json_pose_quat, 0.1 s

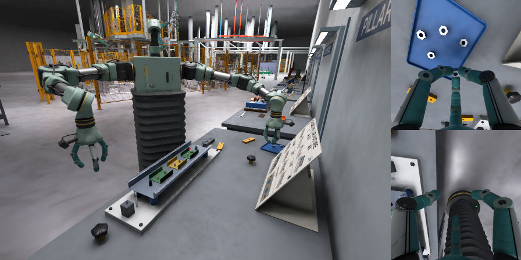R 542 -350 135, 0 0 -100, -96 -29 0, 69, tips 0 -42 147, 37 21 147, -37 21 146. L 483 575 64, 0 0 -100, 99 -12 0, 11, tips 0 13 146, 12 -7 146, -11 -6 146. Base. Camera 1271 -225 492, -88 35 -33, 37 93 1
{"right": {"position": [0.542, -0.350, 0.135], "rotation": [0.000, -0.802, 0.598, 0.002], "gripper": 0.069, "thumb": [0.000, -0.042, 0.147], "index": [0.037, 0.021, 0.147], "middle": [-0.037, 0.021, 0.146]}, "left": {"position": [0.483, 0.575, 0.064], "rotation": [0.001, 0.750, 0.662, 0.001], "gripper": 0.011, "thumb": [0.000, 0.013, 0.146], "index": [0.012, -0.007, 0.146], "middle": [-0.011, -0.006, 0.146]}, "base": [0.000, 0.000, 0.000]}

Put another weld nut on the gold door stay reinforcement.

{"right": {"position": [0.542, -0.350, 0.136], "rotation": [0.001, -0.802, 0.598, 0.003], "thumb": [0.000, -0.043, 0.146], "middle": [-0.037, 0.022, 0.146]}, "left": {"position": [0.486, 0.520, 0.118], "rotation": [0.001, 0.775, 0.632, 0.001], "gripper": 0.000, "thumb": [0.000, 0.004, 0.141], "index": [0.000, 0.000, 0.139], "middle": [0.001, 0.001, 0.139]}}
